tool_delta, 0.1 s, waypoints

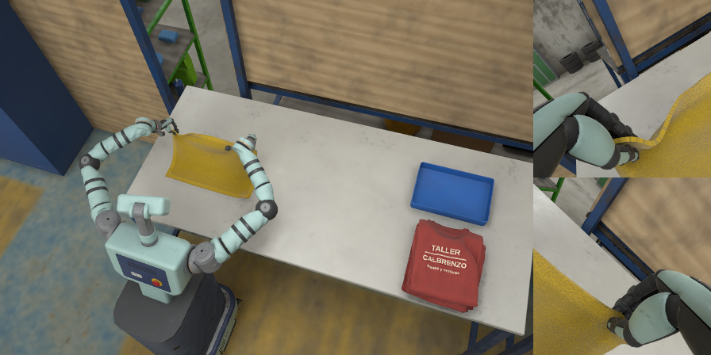R -245 1845 1253, -6 99 10, 34 -7 94, 0, tips 14 36 102, 18 46 105, 4 47 104. L -615 1864 1379, 34 94 -5, -35 8 -93, 0, tips 10 -29 105, 19 -40 105, 4 -41 106. Base. Camera 2877, -8 86 51, 100 9 0

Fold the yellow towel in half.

R496557546492500500500t501510496i500493497m500498499 L485446541502500500500t504480493i497512494m500507496 B500501500
